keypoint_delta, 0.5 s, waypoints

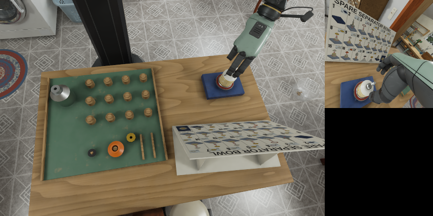R 312 525 374, 0 100 0, -57 0 -82, 71, tips 20 11 149, 31 101 150, 8 101 150, -13 48 75. Base. Camera 707, 6 94 35, 100 -6 0

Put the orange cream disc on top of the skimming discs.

R342527394495499508499499495t500500500i500500500m500500500r500500505
